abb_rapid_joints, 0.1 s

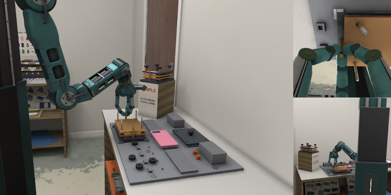R joints -49 6 112 23 -83 149, 296 323 82, 1 4 -100, -8 -100 -4, 3, tips 0 -11 152, 7 4 152, -8 5 152. Torso joints 715. Base. Camera 567 -718 425, -16 96 -24, 98 17 3
MoveAbsJ [-49.4,6.4,112.3,23.3,-82.6,148.5], vmax, fine, tool0;
g_MoveTo 3.2;
Set_thumb [0.0,-11.2,151.8];
Set_index [7.5,4.3,152.0];
Set_middle [-8.5,4.9,152.1];
Set_torso [715.1];
Set_base [0.0,0.0,0.0];

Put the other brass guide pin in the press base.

MoveAbsJ [-49.4,5.9,111.6,23.4,-81.5,148.0], vmax, fine, tool0;
g_MoveTo 0.0;
Set_thumb [0.0,-2.7,147.8];
Set_index [-1.5,-2.7,146.0];
Set_middle [0.5,-2.1,146.6];
